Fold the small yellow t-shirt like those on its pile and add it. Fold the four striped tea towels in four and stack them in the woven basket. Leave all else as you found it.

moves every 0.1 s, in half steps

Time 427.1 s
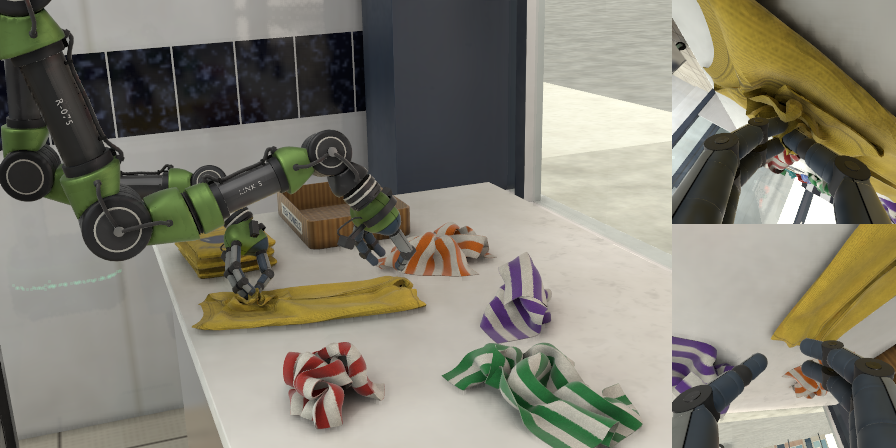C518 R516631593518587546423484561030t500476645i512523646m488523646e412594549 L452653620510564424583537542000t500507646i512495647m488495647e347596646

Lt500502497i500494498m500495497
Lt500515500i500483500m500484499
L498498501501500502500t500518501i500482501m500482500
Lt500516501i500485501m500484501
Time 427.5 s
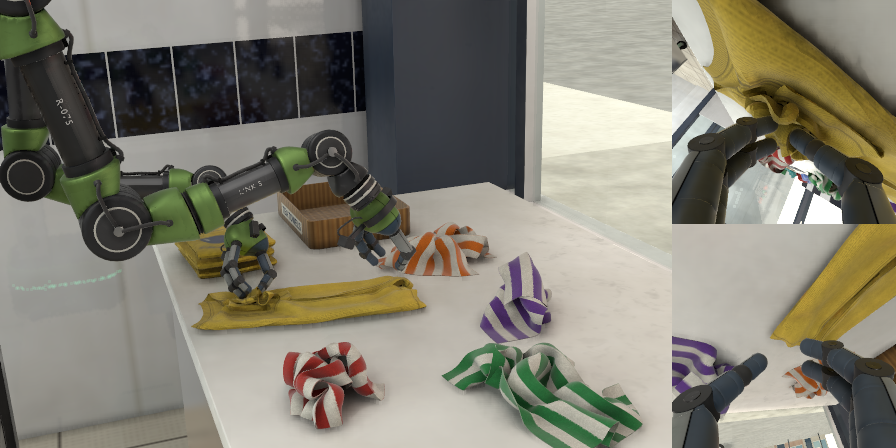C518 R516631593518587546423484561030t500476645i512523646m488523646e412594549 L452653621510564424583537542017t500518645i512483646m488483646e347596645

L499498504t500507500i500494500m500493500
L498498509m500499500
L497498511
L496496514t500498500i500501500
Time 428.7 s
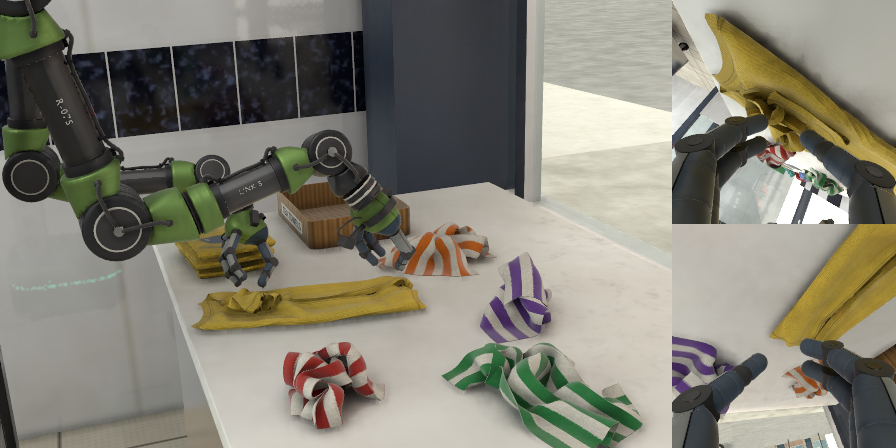C518 R516631593518587546423484561030t500476645i512523646m488523646e412594549 L452651630510564424582538542030t500524645i512477647m488477647e348596644

hold
hold
hold
L504474522506498498500
L512448542513498496500
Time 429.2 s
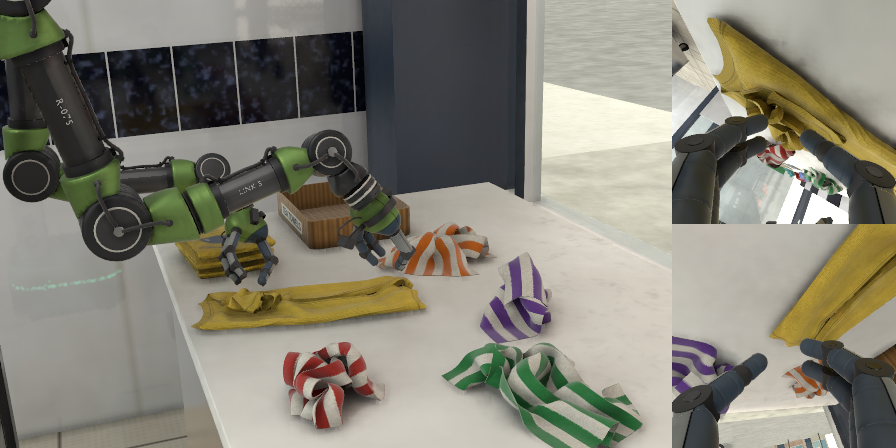C518 R516631593518587546423484561030t500476645i512523646m488523646e412594549 L452650631510565424582538543030t500524645i512477647m488477647e349596644

L521428560519498495500
L530424562521498494500
L553436556521496492500
L575452545518496491500
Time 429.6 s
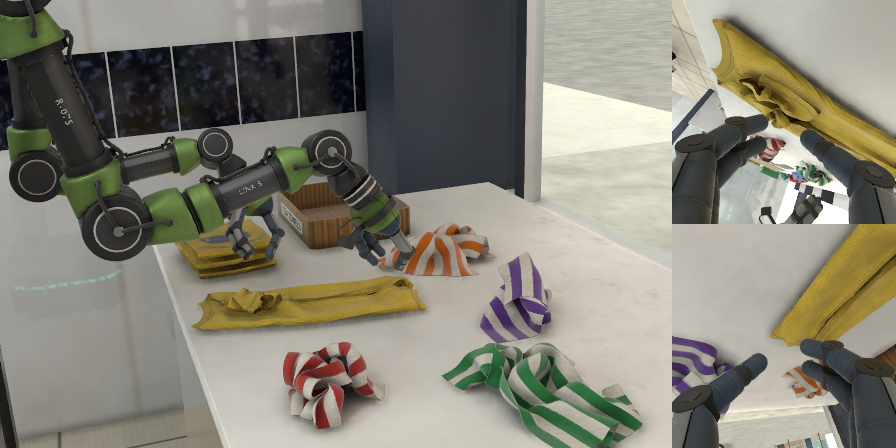C518 R516631593519587546423484561030t500476645i512523646m488523646e412594549 L456639641513572431583530547030t500524645i512477647m488477647e352597645

L594464538518496491500
L602470531518496491500
L604472531518494489500
L604472531518494489500
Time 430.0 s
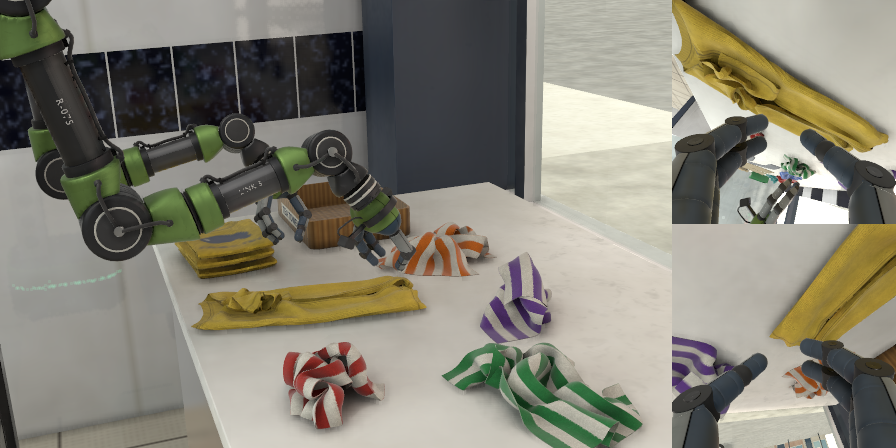C518 R516631593518587546423484561030t500476645i512523646m488523646e412594549 L472634647518577439583521552030t500524645i512477647m488477647e364597648

L604472531518494489500
L604472531518494489500
L604472531518496489500
L600474530516496489500
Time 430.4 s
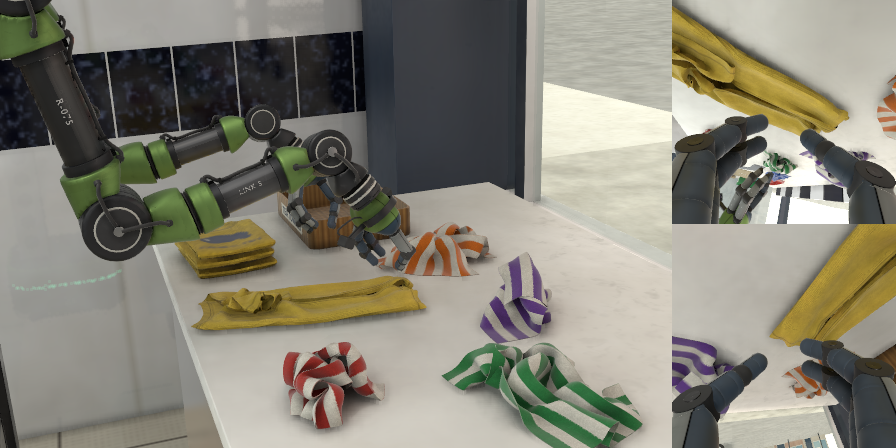C518 R516631593519587546423484561030t500476645i512523646m488523646e412594549 L488630652524581447582512555030t500524645i512477647m488477647e377595651

L573480523
L541488513507498496500
hold
hold
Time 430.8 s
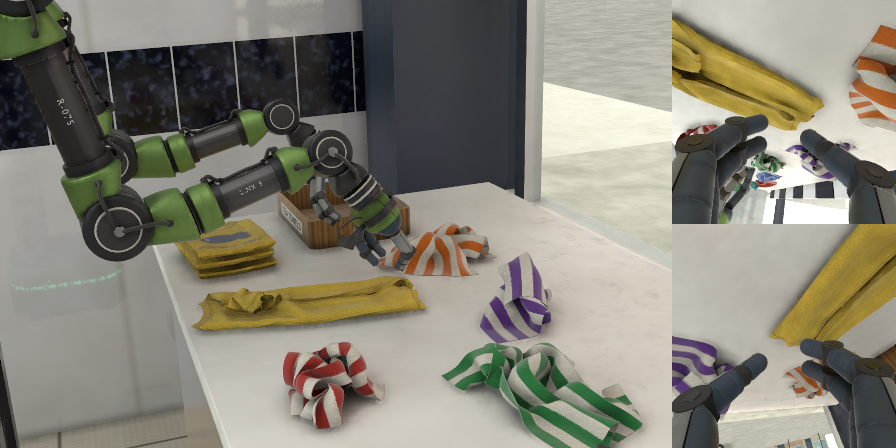C518 R516631593518587546423484561030t500476645i512523646m488523646e412594549 L498628655527583451582507557030t500524645i512477647m488477647e384593653

hold
hold
R508508512493486498500 L514510492507502502500
R516518527489472497500 L531522485512506505500
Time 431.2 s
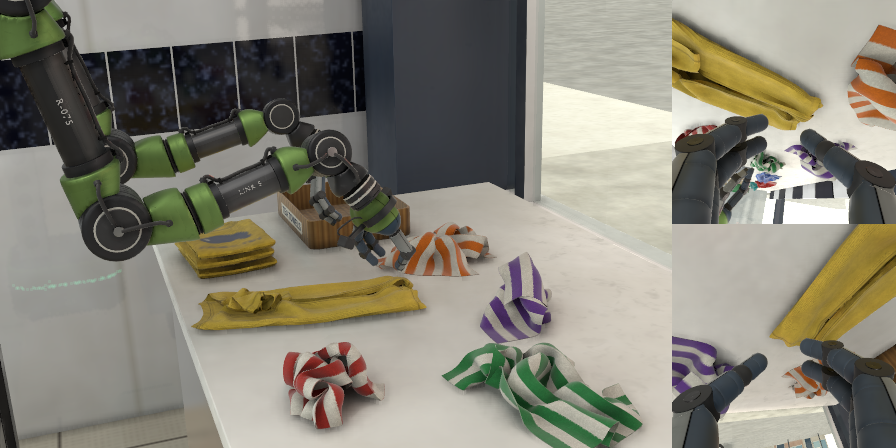C518 R516631593518587546422484561030t500476645i512523646m488523646e412594549 L498628655527583452582506557030t500524645i512477647m488477647e385593653

R522528540484462496500 L543532477517508508500
R525530543482458497500 L549536476519510509500
R525532545480456495500 L551536475521510509500
R525530545480456495500 L551536475521510509500
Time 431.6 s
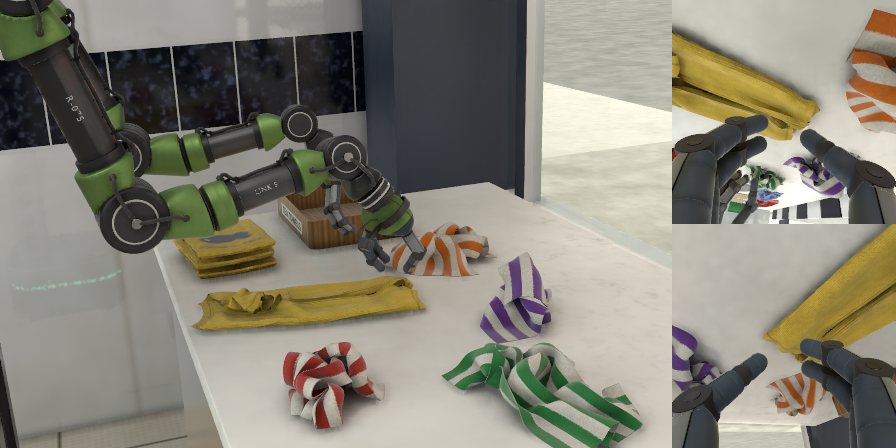C518 R520636599510591541411491544030t500476645i512523646m488523646e418592552 L506634651521589458584505553030t500524645i512477647m488477647e393590652

R523530545482456495500 L551536475521510509500
R523532545482456495500 L551536475521510509500
R523532545482456495500 L551536475521510509500
R525532545482456495500 L551536475521510507500
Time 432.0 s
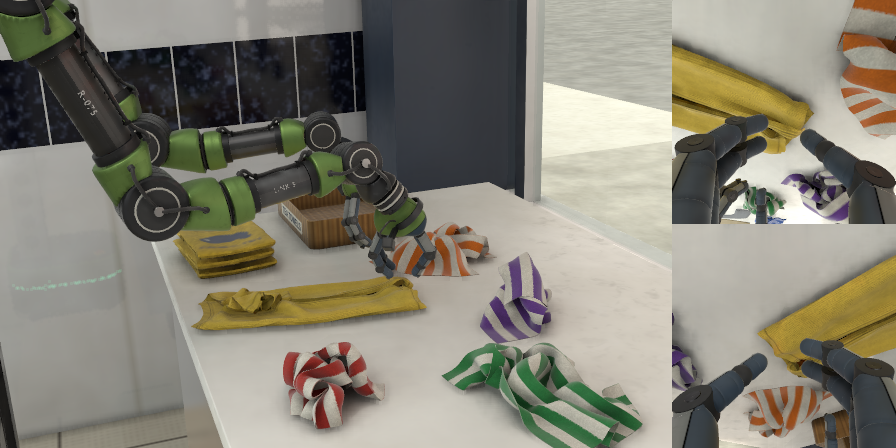C518 R524641606503594533402496522030t500476645i512523646m488523646e426589557 L514640648514594468587504549030t500524645i512477647m488477647e404585650

R525532545482458495500 L551536475521510507500
R523530543482460497500 L547534476521510507500
R515520531487470497500 L534524482516508506500
R507510519
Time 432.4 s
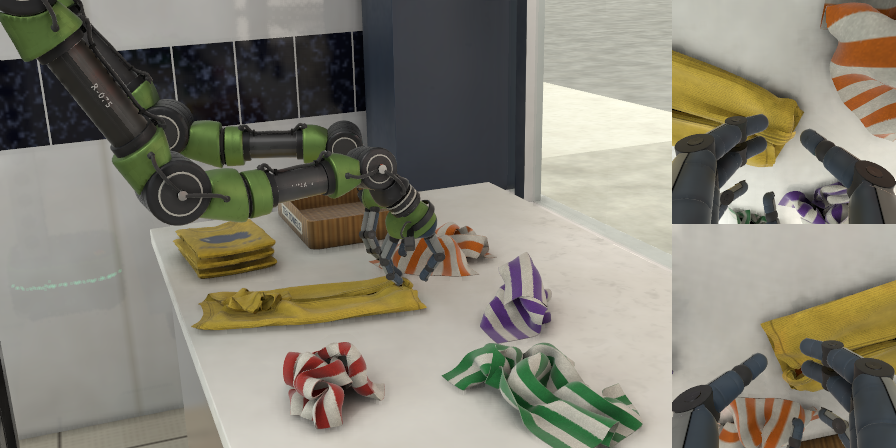C518 R528646613499597524400499500030t500476645i512523646m488523646e433585562 L521646644509597477590502544030t500524645i512477647m488477647e415578648

hold
hold
hold
hold
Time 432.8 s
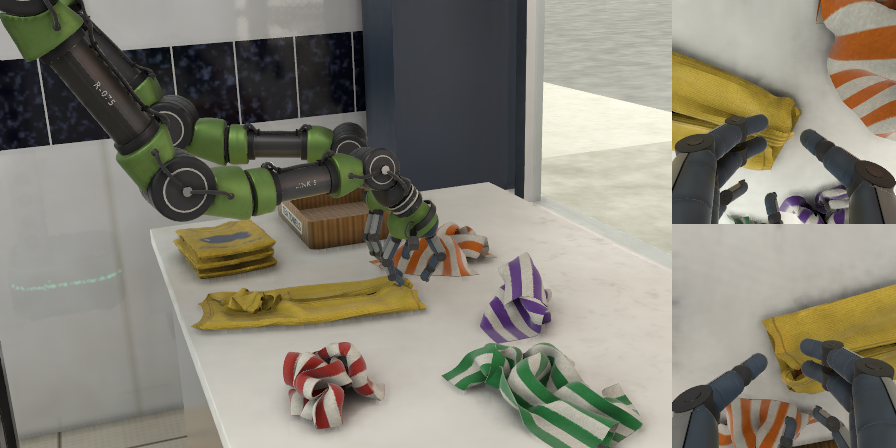C518 R528647614498597522400499497030t500476645i512523646m488523646e434584562 L522647644508597479590502544030t500524645i512477647m488477647e416577647

hold
hold
hold
R498498501
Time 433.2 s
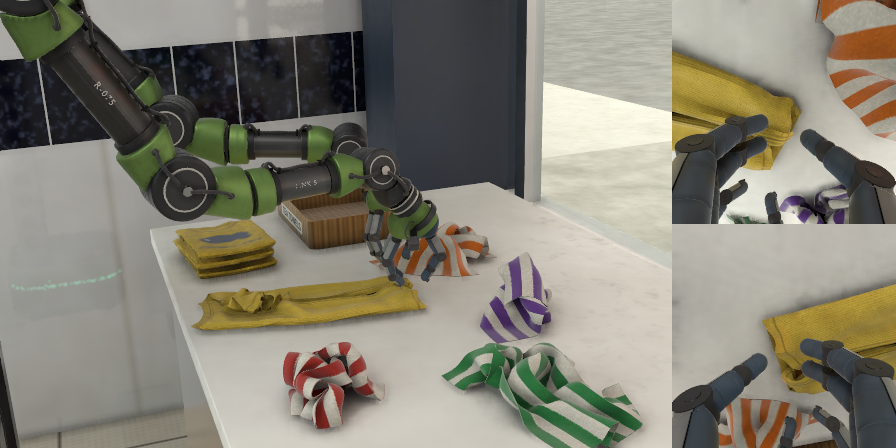C518 R528647614499597522400499497030t500476645i512523646m488523646e434584562 L522647644508597479590502544030t500524645i512477647m488477647e416577647

R498498501
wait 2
R504514501 L504514499
R509528502499500502500 L509528495
R513540503499500504500 L515542494
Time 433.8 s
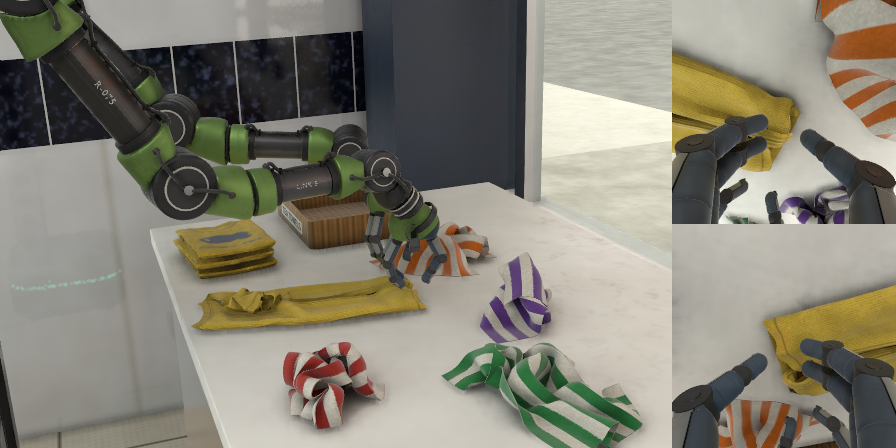C518 R529649614498597522400499497030t500476645i512523646m488523646e435584563 L523648644508597479590502544030t500524645i512477647m488477647e418576647

R514542504500498506500 L514544492498500499500
R509532504 L511532495
hold
hold
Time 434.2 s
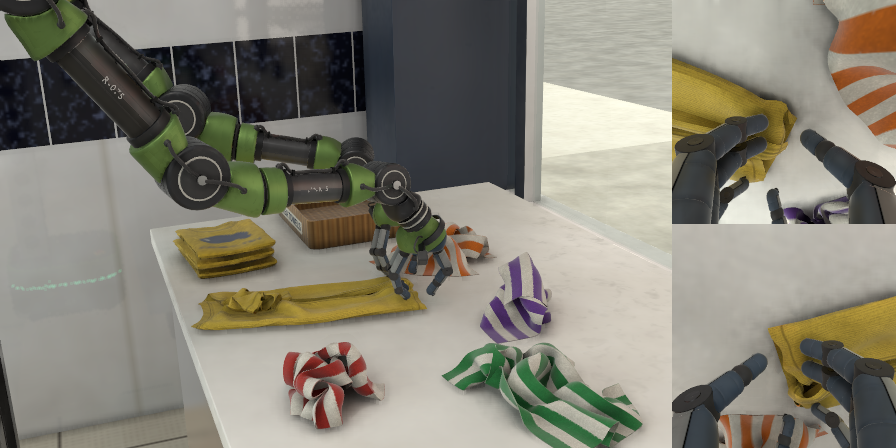C518 R531654615495597522400496496030t500476645i512523646m488523646e439581565 L525654643508597478590502544030t500524645i512477647m488477647e422572647

hold
hold
hold
hold
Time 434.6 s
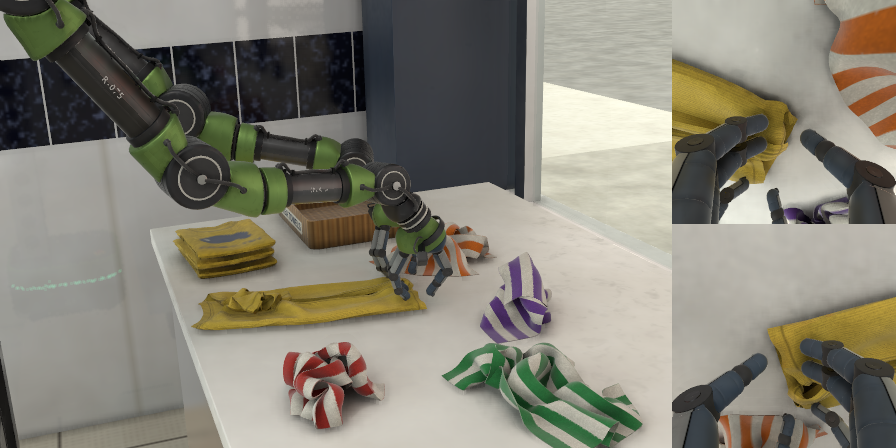C518 R531654615495597522400496496030t500476645i512523646m488523646e439581565 L525655643509597478590502544030t500524645i512477647m488477647e422572647

hold
R498504499 L498502499
R498508499 L498506499
R498510499 L498510499502502499500
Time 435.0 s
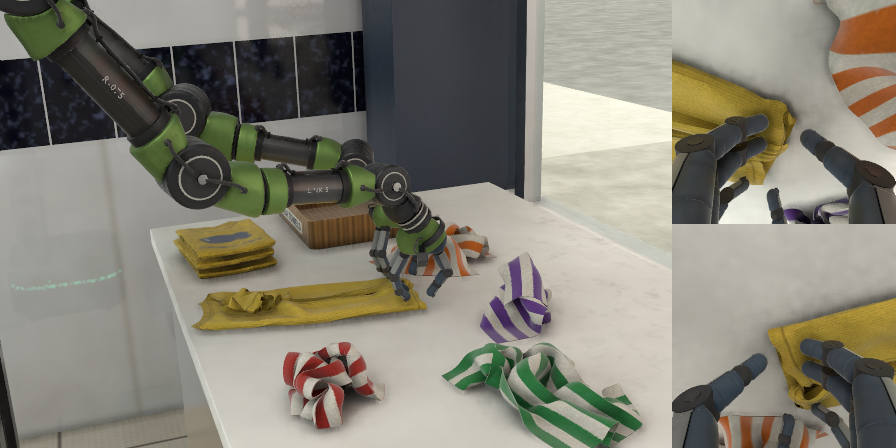C518 R531655615495597522400496496030t500476645i512523646m488523646e440581565 L525655643508597478590502544030t500524645i512477647m488477647e423572647

R498512501 L498510501
R498512501 L496512501
R498512501 L496512501
R496512499 L496512499
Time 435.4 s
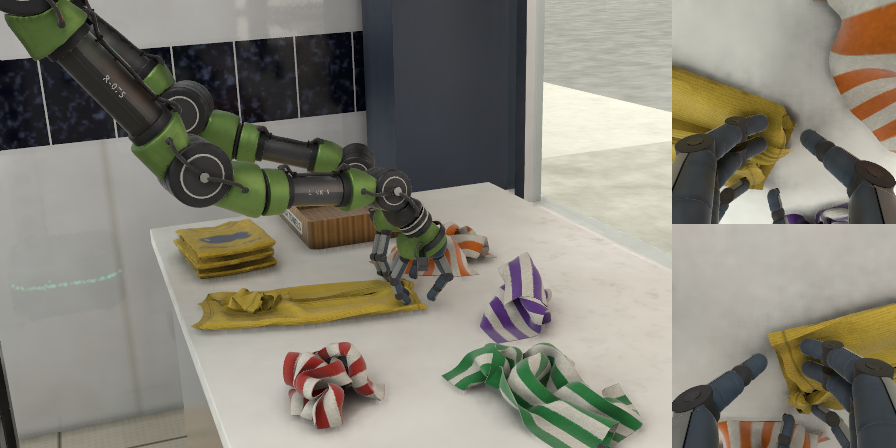C518 R531657615495597522400496496030t500476645i512523646m488523646e440580565 L525657643508597478590502543030t500524645i512477647m488477647e424570647

R496512499 L496510499
R498512499 L496512499
R498496501 L496496501
Ri500500501m500500501
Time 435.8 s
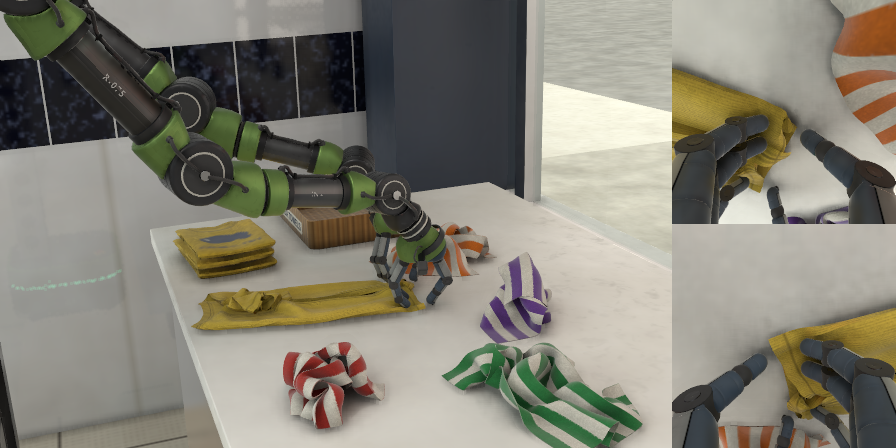C518 R531659615495597522400496496030t500476645i512523646m488523646e441579565 L526658643508597478590502543029t500524645i512478646m488477647e426569647

L496496501i500499501
hold
R498496499
hold
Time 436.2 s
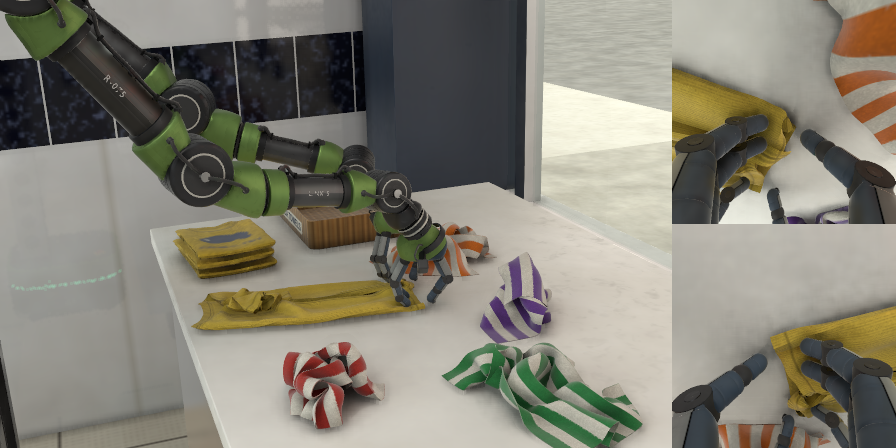C518 R531658615495597522400496496030t500476645i512523647m488523647e440580565 L526658643508597478590502543030t500524645i512477646m488477647e425570647

R498498499
R498500501 L498500499
R498504501 L498502499i500498501
R498506501
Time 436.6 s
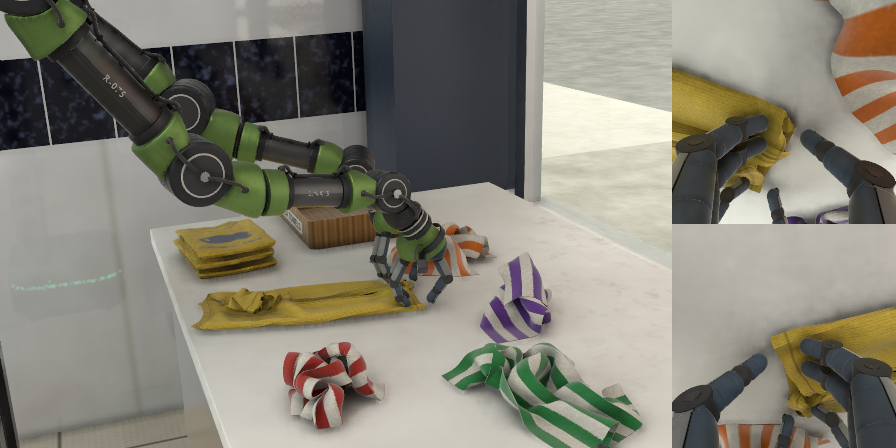C518 R531658615495597522400496496030t500476645i512523647m488523647e441580565 L526658643508597478590502543029t500524645i512478646m488477647e425569647

R498506501
R498506501m500500499 L496502499
R498508501i500500499
hold
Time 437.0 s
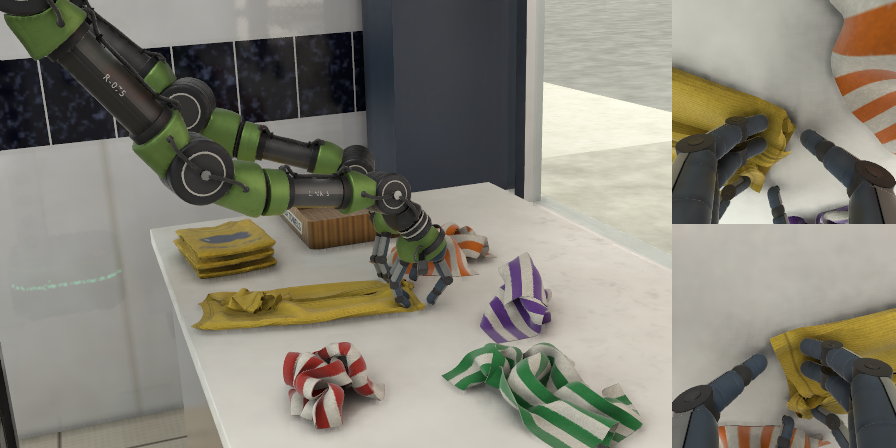C518 R531659615495597522400496496030t500476645i512523646m488522646e441579566 L526658643508597478590502543030t500524645i512477647m488477647e425569647

hold
hold
R496504501t500501500i500500501m500500501 Lt500498500i500500501m500502500
R494504500t500504500i500497501m500497501 L496502499t500495500i500505500m500505500
R492504500 L493502498
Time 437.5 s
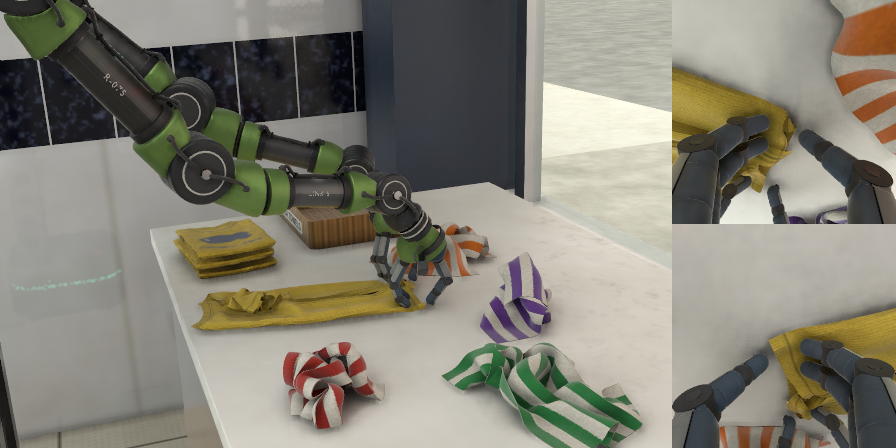C518 R531659615495597522400496496027t500478645i512522646m488521646e441579566 L526658642508597478590502543024t500521645i512480647m488479647e425569647

R489504499t500504500i500497501m500496500 L491502496t500495500i500505500m500505500
R489504499t500504500i500496501m500495500 L489502497t500495500i500505500m500505500
R489504499t500504500m500495500 L489502497t500495500i500504500m500505500
R489504499t500504500i500496500m500496500 L491502496t500495500i500504500m500505500
